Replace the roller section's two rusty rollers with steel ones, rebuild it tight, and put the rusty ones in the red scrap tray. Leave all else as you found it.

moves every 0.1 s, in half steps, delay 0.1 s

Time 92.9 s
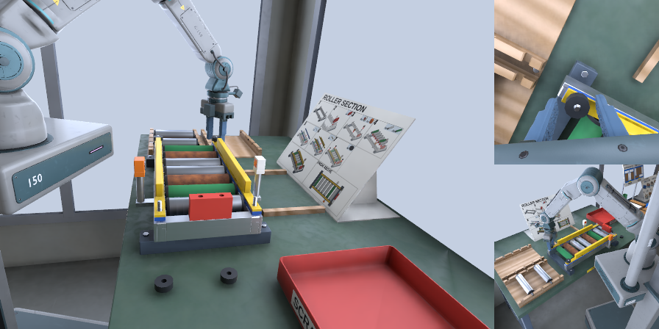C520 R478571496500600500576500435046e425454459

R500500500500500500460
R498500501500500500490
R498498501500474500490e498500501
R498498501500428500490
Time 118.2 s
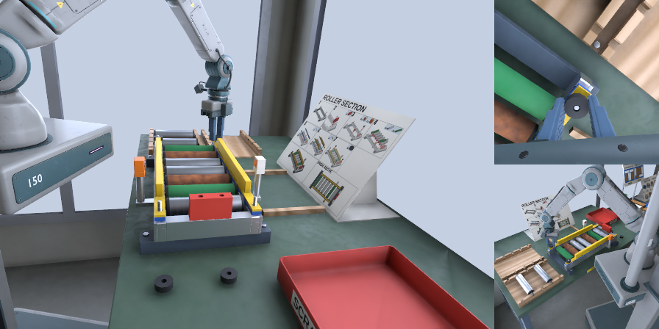C520 R478570496500600500544500590028e435453448

R498500501500376500500
R498500501500376500500
R498500501500376500500
R498500501500378500500e538516464
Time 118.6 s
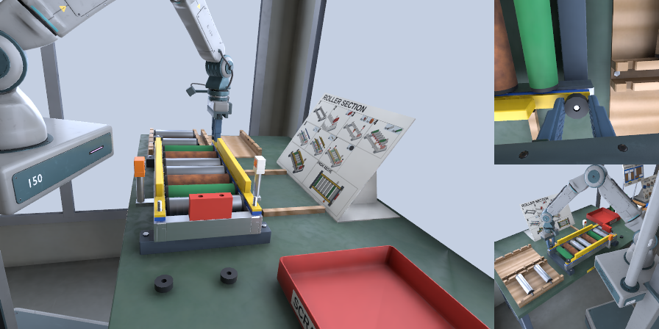C520 R478570496500600500460500591028e441454442

R498500501500378500500
R498498501500376500500
R496498502500376500500
R496498502502376499500
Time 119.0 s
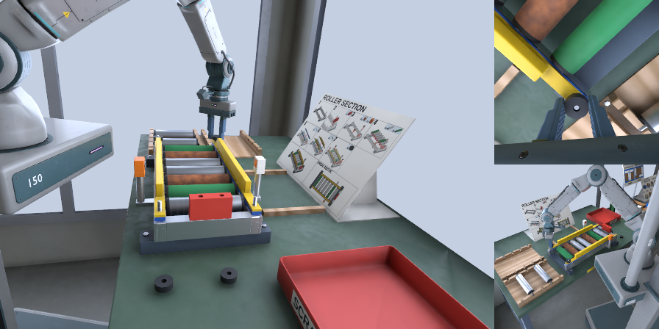C520 R478570496500600500408500539028e448457435

R496498502502376499500
R496498502502376499500
R496498502502376499500
R496498502502376499500
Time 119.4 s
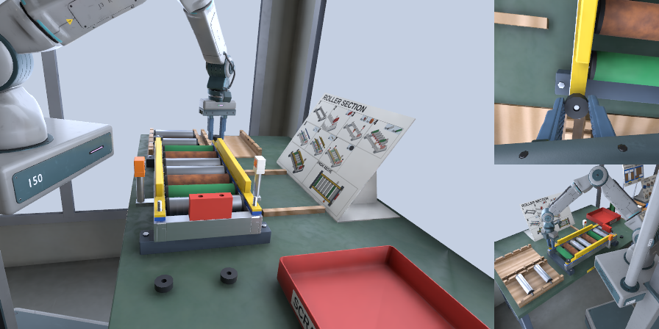C520 R478570496500600500416500446028e454461429

R496498502502376499500
R496496502502376499500
R496496502502376499500e527532472
R496494502502376499500
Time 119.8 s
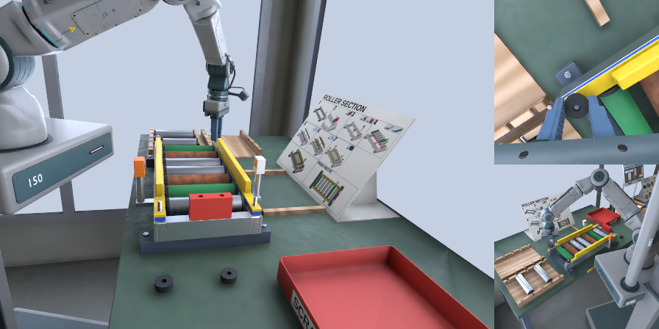C520 R478570496500600499487499401028e459466424

R496492502503378501500
R496494502501390502500
R498498501500410500500
R498498501500446500500
